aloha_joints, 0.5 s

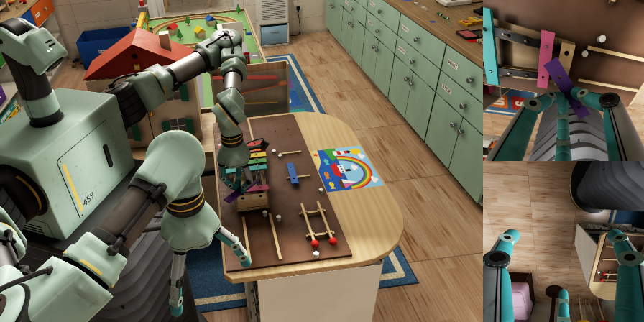R joints 103 36 -77 111 -120 132 121, 427 -148 299, 0 0 -100, 0 100 0, 142, tips 0 -82 147, 71 41 147, -71 41 147. L joints 110 68 -122 142 -124 89 26, 311 294 107, 1 -1 -100, 93 -37 2, 7, tips 0 22 147, 5 -4 146, -5 -4 146. Torso joints 338. Base. Camera 701 -541 863, -33 74 -59, 93 35 -7
[1.915, 1.179, -2.135, 2.486, -2.160, 1.556, 0.452, 0.05, 0.000, 0.022, 0.147, 0.005, -0.004, 0.146, -0.005, -0.004, 0.146, 1.806, 0.620, -1.349, 1.938, -2.103, 2.309, 2.104, 1.00, 0.000, -0.082, 0.147, 0.071, 0.041, 0.147, -0.071, 0.041, 0.147, 0.338, 0.000, 0.000, 0.000]

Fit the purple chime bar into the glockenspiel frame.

[1.945, 1.492, -2.152, 2.345, -2.180, 1.636, -0.711, 0.09, 0.000, 0.001, 0.136, -0.019, 0.011, 0.126, 0.018, 0.011, 0.126, 1.804, 0.620, -1.350, 1.937, -2.104, 2.308, 2.103, 1.00, 0.000, -0.082, 0.147, 0.071, 0.041, 0.147, -0.071, 0.041, 0.147, 0.339, 0.000, 0.000, 0.000]
